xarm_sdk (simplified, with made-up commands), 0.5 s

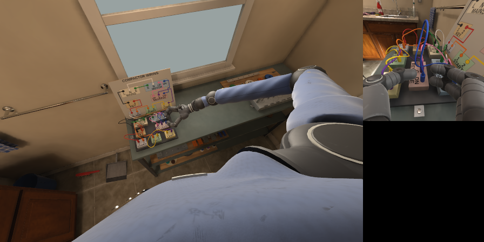R 626 -90 938, 8 91 -41, 100 -9 0, 28, tips 0 -26 159, 15 24 160, -15 24 160. Base. Head -19 58. Camera 122 -31 1733, 49 -17 -85, -33 -94 0
arm.set_servo_cartesian([626.1, -90.1, 937.7, -179.4, -65.8, 84.4])
arm.set_gripper_position(154)
arm.move_thumb(0.0, -25.8, 158.6)
arm.move_index(15.2, 24.2, 160.2)
arm.move_middle(-15.2, 24.4, 160.3)
base.move(0.0, 0.0, 0.0)
head.move(-19.2, 58.2)

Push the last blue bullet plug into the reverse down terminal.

arm.set_servo_cartesian([623.4, -140.7, 1018.1, -179.6, -63.8, 84.8])
arm.move_thumb(0.0, -25.6, 158.8)
arm.move_index(15.2, 24.0, 160.2)
arm.move_middle(-15.2, 24.4, 160.2)
base.move(0.1, 0.0, 0.0)
